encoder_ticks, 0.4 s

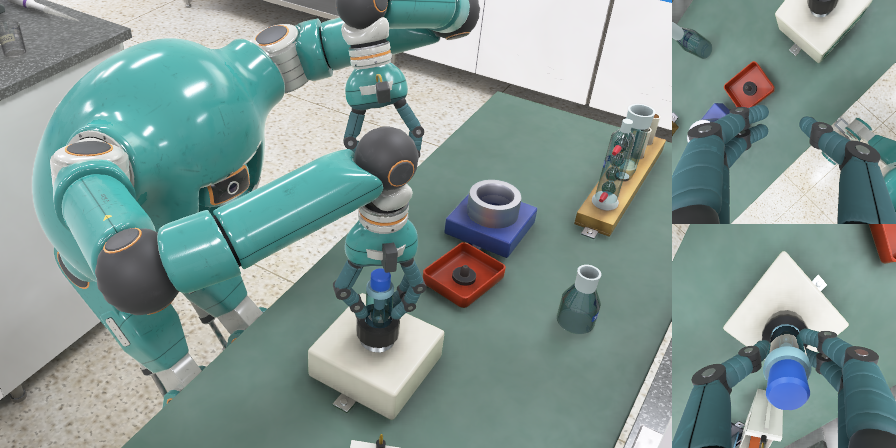R joints 125 63 -67 92 -76 104 -165, 535 -162 971, 0 0 -100, 71 70 0, 28, tips 0 -22 146, 12 23 147, -12 23 146. L joints 130 59 -52 120 -80 99 -49, 430 46 1045, 34 -19 -92, -77 -62 -16, 32, tips 0 25 146, 12 -24 146, -12 -24 146. Torso joints 343. Camera 869 -792 1675, -42 66 -62, 84 54 0
3467,2770,1283,3095,1185,3233,166,28,0,-22,146,12,23,147,-12,23,146,3530,2719,1457,3414,1142,3176,1488,32,0,25,146,12,-24,146,-12,-24,146,343

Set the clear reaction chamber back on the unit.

3463,2771,1283,3099,1183,3229,167,13,0,-11,143,12,15,144,-12,16,145,3530,2719,1457,3414,1142,3176,1488,33,0,25,146,12,-23,146,-12,-24,146,343
